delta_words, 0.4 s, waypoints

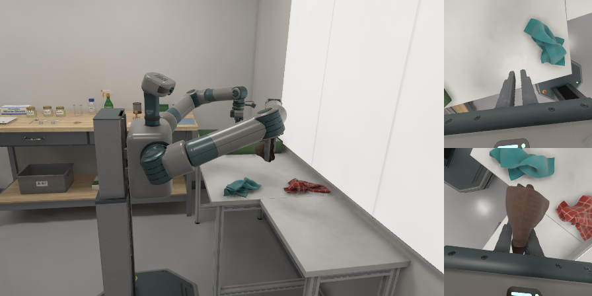R 253 508 1416, 0 100 0, 78 0 63, 21. L 105 488 1689, 0 100 0, 3 0 -100, 13. Base. Camera 1536, 1 31 95, 100 -4 0

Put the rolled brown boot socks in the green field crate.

R left 1 away 1 close 2 L away 1 tipaway 0 B503600507
